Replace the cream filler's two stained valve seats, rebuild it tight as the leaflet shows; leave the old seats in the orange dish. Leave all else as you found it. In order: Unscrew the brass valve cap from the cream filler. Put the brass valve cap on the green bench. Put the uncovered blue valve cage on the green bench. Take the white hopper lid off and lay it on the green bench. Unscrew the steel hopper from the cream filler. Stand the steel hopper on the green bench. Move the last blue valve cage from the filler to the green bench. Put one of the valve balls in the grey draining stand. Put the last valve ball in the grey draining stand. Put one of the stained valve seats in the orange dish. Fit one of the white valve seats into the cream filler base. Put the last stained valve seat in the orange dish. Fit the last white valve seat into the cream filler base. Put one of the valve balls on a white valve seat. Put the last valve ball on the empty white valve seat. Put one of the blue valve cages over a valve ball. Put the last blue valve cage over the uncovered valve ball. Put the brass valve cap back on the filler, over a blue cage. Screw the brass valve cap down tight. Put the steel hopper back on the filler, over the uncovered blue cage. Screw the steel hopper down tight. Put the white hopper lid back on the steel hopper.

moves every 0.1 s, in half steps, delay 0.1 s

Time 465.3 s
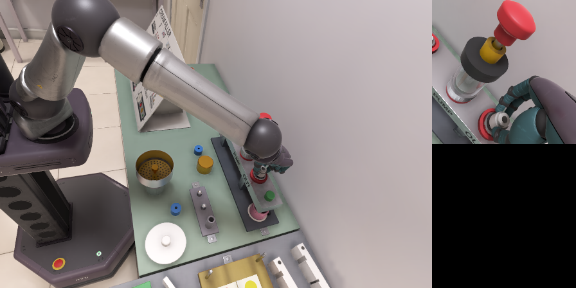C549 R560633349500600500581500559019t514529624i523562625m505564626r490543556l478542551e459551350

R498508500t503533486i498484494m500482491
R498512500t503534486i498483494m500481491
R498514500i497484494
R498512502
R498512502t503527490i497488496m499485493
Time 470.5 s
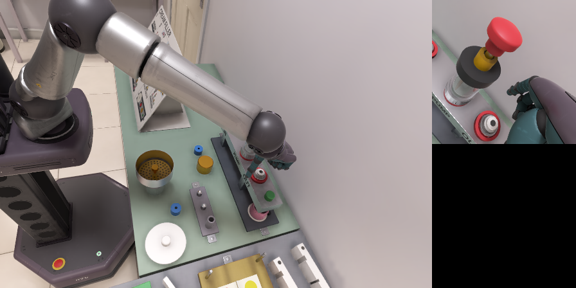C549 R560628349500600500581500559072t514488623i515606624m507544574r490540566l479539559e458550351

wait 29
R481494494500498500500t500504501i500498501
R462492486500496500500t501516501i500488502
R439490476500494500500t501517498
R428492470500494500500t500515495i500487499
R423502469500492500500t500512487i500489492
R422512471500492500500t501510485i500488486
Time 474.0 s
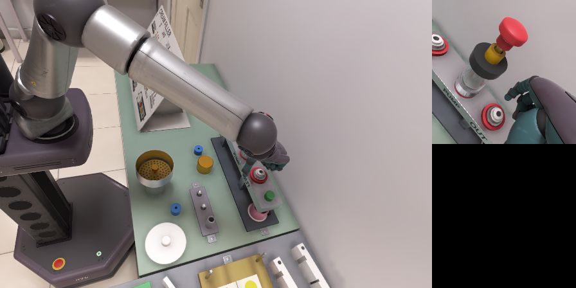C549 R551627345500600500579500561045t515507620i515591625m507544574r490540566l479539559e451546350

R426528471500490500500t501511488i501489484
R430542472500490500500t501512493i501490489
R436554473500490500500t501510498i502490495
R442560474500492500500t500504499i501491499
R446564473500492500500i501495500
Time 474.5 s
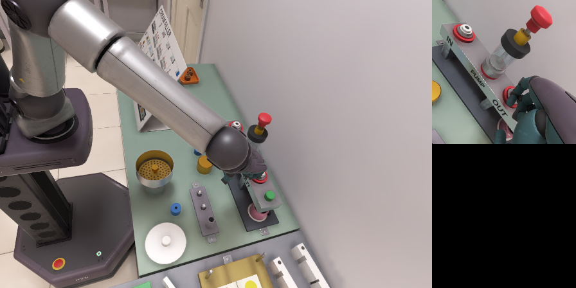C549 R538634340500600500576500566019t517524606i517572608m507544574r490540566l479539559e445544346

R448566474500492500500i500495500
R450566474500490500500
R452568474500490500500t501503500e505514474
R456570475500492500500t501504500i500499500
R459574478500492500500t501502500
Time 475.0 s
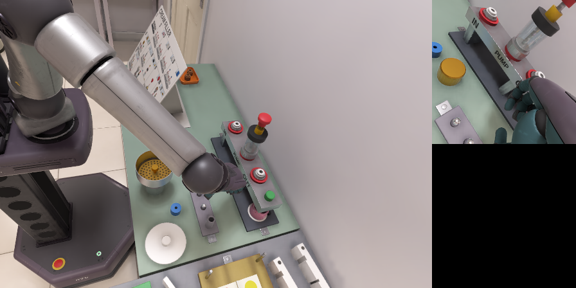C549 R529647335500600500572500570015t517525606i517566608m507544574r490540566l479539559e445546341

R469576482500492500500t500501499i500497499m500500499r500500499l500500499
R476578487500492500500t500501500i500500501m499500500r499500500l501500500
R487570491i500498499m500500499r500500499
R493558497t500504501i500495501m500500501r500500501l500500501
R496538499t500504500
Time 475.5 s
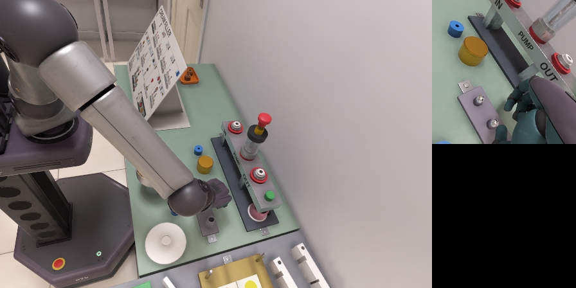C549 R524661332500600500568500573012t517528606i518565608m506544574r490540566l479539559e448552335

Rt500504500
Rt500503500i501494500
R498500502500498500500t500503500i501494499
Rt500503500i501494499
Rt500499500i500498499r500500499
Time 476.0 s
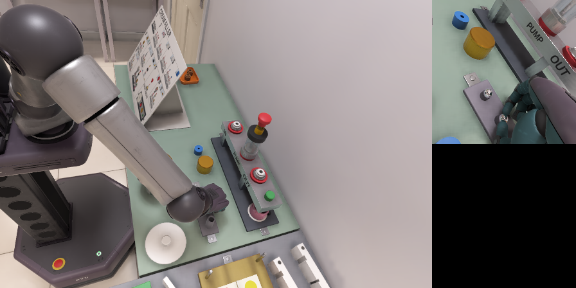C549 R524665332500600500568500574003t517532607i518557609m506544575r490540567l478539560e449553333

R498500500t501502498i501497497m500500498r500500498l501500498
Ri501496497m500500497r500500497
Rt501505498i501496498r500500497l501500497
Rt500503499m500500497r500500497
Rm500500497r500500497l500500497
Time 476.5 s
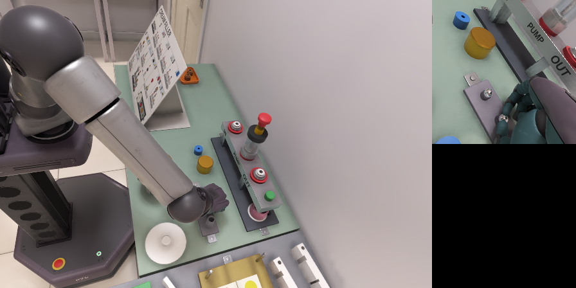C549 R524665332500600500567500574002t518533606i519557608m507544572r490540564l479539557e449553333

Rm500500497r500500497
Ri500495498m500500497r500500497l500500498
Rm500500497r500500497l500501498
hold
Ri501495498m500500497r500501498
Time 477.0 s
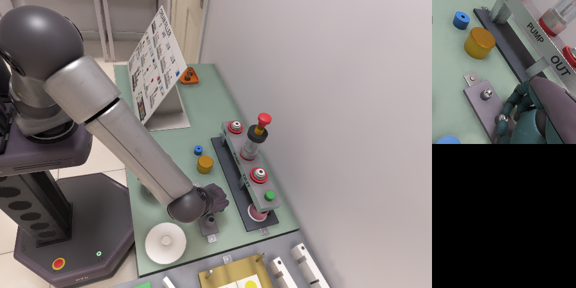C549 R524665332500600500567500574002t518534606i518557608m507544567r490540559l479540553e449553333

R498490502m500501498l500501499
R500472502
R513446507500504500500r499502499
R533422517500508500500
R558406528500512500500
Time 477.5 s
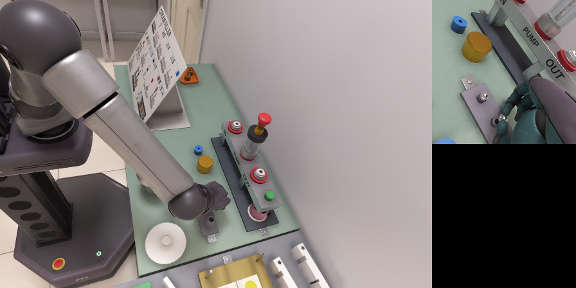C549 R526659332500600500568500573002t518534606i519557609m507545565r490542557l478541552e448551336

R574398537500514500500
R583396543500514500500
R587396544500516500500
R591400546500516500500
R597406547500516500500
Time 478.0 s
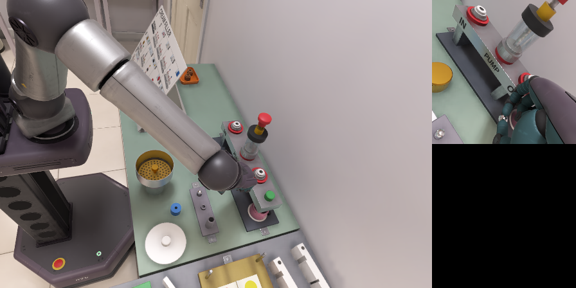C549 R541640340500600500575500566002t518534606i519557609m507545565r490542557l478541552e450547345

R599426548500514498500
R597454547500514498500
R582486540500512498500
R556514527
R530528514
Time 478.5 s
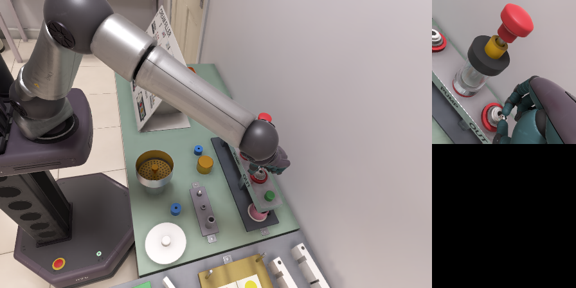C549 R559632348500600500580500559002t518534606i519557609m507545565r490542557l478541552e458551350

R511534506
R504528503t500501499i500497499
Rt500501500i500499500
Rt500498500i500502500
Rt500495500i500504500
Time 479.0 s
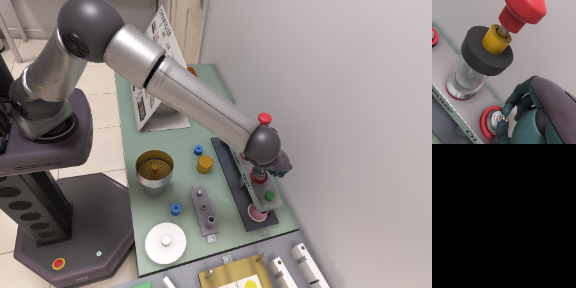C549 R561637349500600500581500559003t518533607i518558609m507545565r490542557l478541552e461553350

Rt500493500i499508499m500499502r500500502l500500502
Ri499508499m500499505r500500503l500500503
Rt500499500i500504499m500500506r500500504
Rt500502500m500500506r500498506l500500503
Ri500499500m500500505r500498504l501498503
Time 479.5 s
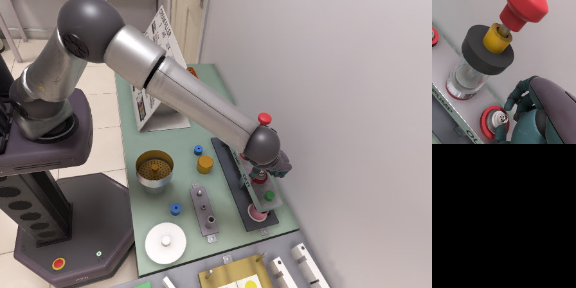C549 R560637348500600500581500559012t518528607i518566608m507544571r490542562l478541556e461553350

R498488502r500498503l501498503
R498470502r500500502l501499503
R488454500500502500500t500499500i500501500
R474448495500504500500r500500501
R447460490500506500500
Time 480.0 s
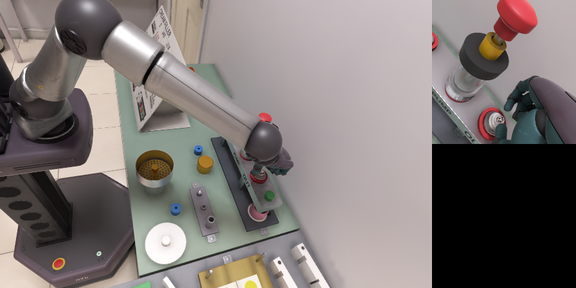C549 R559632348500600500581500558012t518528607i518566608m507544574r490540566l479539560e458551351

R418488482500508500500
R396522480500510500500
R386554480500510500500
R385578482500510500500
R389592484500510502500
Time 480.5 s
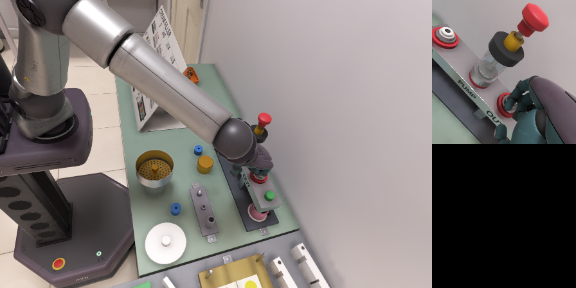C549 R542636345501600500585499553012t518528607i518566608m507544574r490540566l479539560e446543351

R392598487500512502500
R394602488500512502500
R406600490500510500500
R426596492498508500500e495512464
R450584494498506500500e507518463
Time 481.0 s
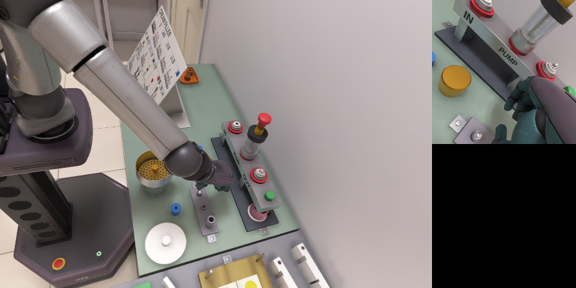C549 R523655343500600500588500547012t518528607i518566608m507544574r490540566l479539560e440542346

R472572499e517522467
R486550499t500505500i500495500
R494530501
R498512500i501495500
Ri501495500
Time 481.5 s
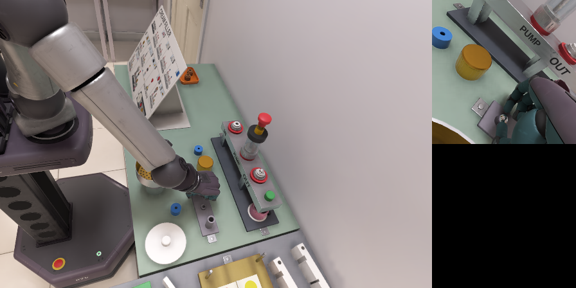C549 R520665342500600500589500546005t518532607i518562608m507544574r490540566l479539560e443545341

Rt500501500i501495500
Rt500498500i500495500
R500498500500498500500i500499499
Rt500502498i500498498m500500498r500500498l500500498
Ri500498498m500500497r500500497
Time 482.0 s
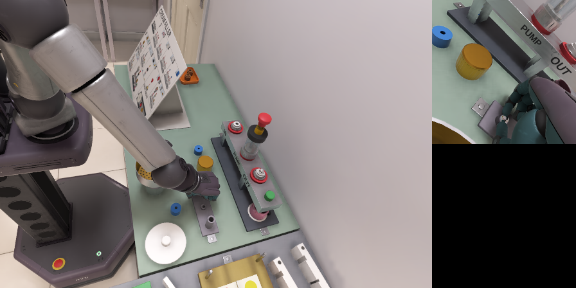C549 R520665342500600500589500546004t518531606i519558608m507544574r490540566l479539559e443546341

Ri500497499m500500497l501500497
Ri501496499m500500497r500500497
Rt500502499m500500497r500500497l501501498
Ri501495498m500500497l500500498
Rm500500497r500500497l500500498
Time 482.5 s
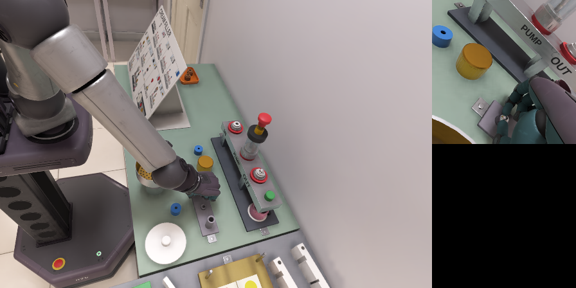C549 R520665342500600500589500547002t518534606i519557608m507544569r490540561l479540556e443546341

Rt500502499m500500497r500501498l500500498
R498488502t500501499i501497498l500501498
R498470502m499500500l500501500
R500448520m500500501
R505430548500502500500t500501500m500500502r500501501
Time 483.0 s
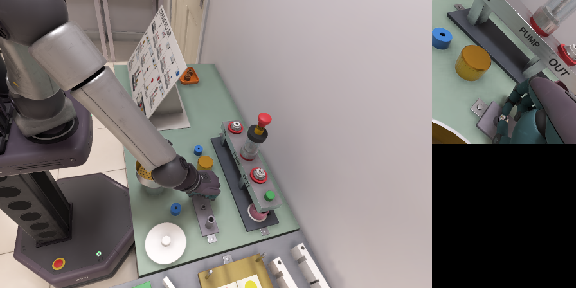C549 R520662343500600500589500547002t518534606i519557608m506544566r490541559l478541554e442544343

R511420580
R514418605500504500500
R515420619
R514420625502504500500
R516420625
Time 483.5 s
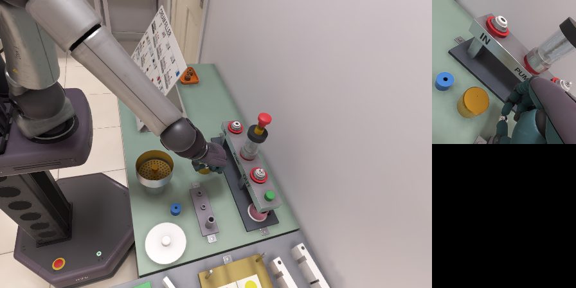C549 R523647361500600500589500545002t518533607i519557608m507544568r490542560l478541554e435537358

R521420624502504500500
R533426623500504500500
R552432618
R575446608500504498500
R594460592500504498500t500502499i500498500
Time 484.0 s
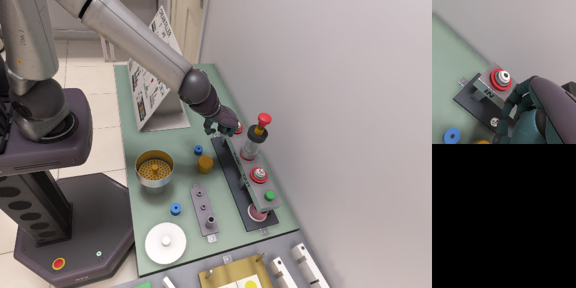C549 R531633384500600500590500543000t518534606i520555606m507544568r490542560l478541554e433535369

R594484571
R572504547t499505500i499497501m500500506r500499506l501498505
R540510524500502500500i500497501
Rr500499505
Rt500504500
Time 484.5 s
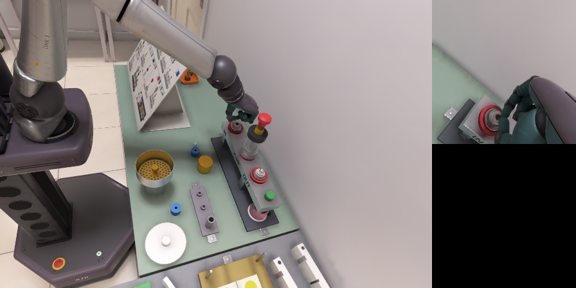C549 R544632393500600500591501541000t517539606i519552608m507544573r490541566l479539559e443538372

Rt500504500i500499500
Rt501500500
Rt501502498i501497498m500500499r500500499l500501499
Rt501502498i501496498m500500497r500500497l500501498
Rl500500498
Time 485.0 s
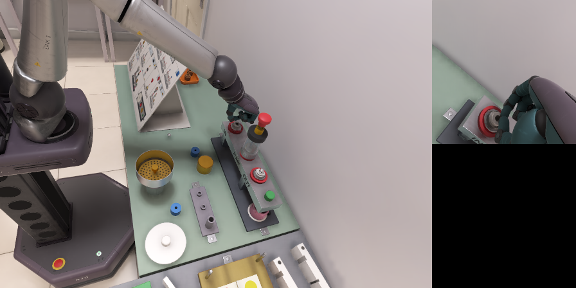C549 R544633393500600500591500541000t518540606i520551608m507544573r490540565l479539558e443538373

Rt500502499m500500497r500500497l500500497
Rm500500497r500500497
Rr500501498l500501498
hold
Rt500502499i500498499
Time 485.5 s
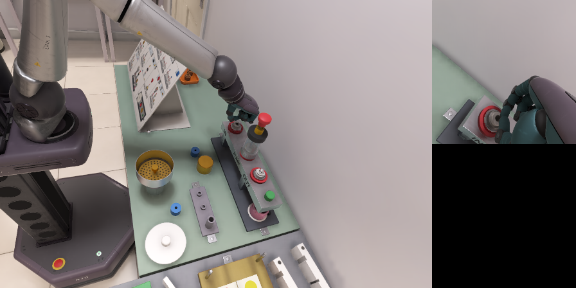C549 R544633393500600500591500541000t517540606i520551608m507544568r490541561l478540555e443538373

hold
Rr500500499
Rt500501499
Ri500499499
hold
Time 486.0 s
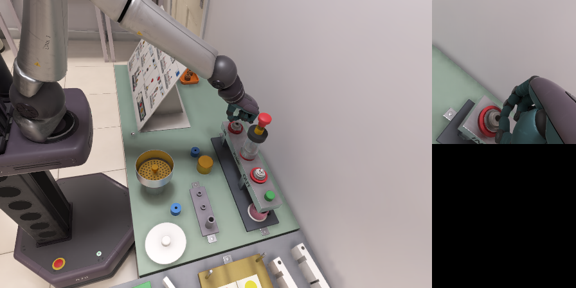C549 R544633393500600500591500541000t517539606i520551608m507544568r490541560l478540555e443538373

hold
hold
hold
hold
Ri500498499
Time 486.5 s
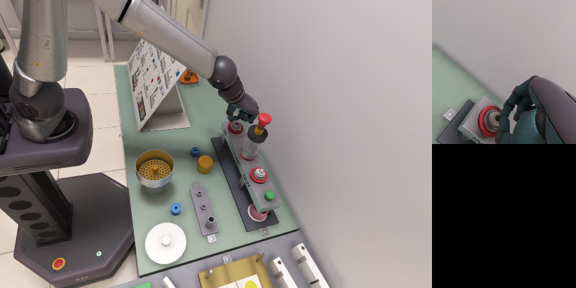C549 R544633393500600500591500541000t517539606i519551608m507544568r490541560l478540555e443538373

hold
hold
hold
hold
hold
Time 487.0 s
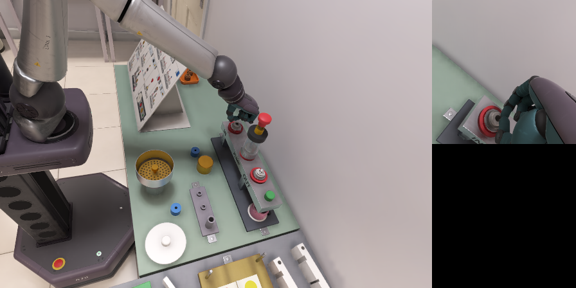C549 R544633393500600500591500541000t517539606i519551608m507544568r490541560l478540555e443538373

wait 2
Rt501500500i500501500m500500501r500500501l501500501
Rt500494500i499509500m500500502r500500502l501499502
Rt500489501i498514500r500498503l500499504
Rt500489502i498514500m500500502r500498503l500499504
Rt500493501m500500502r500499503l500500502
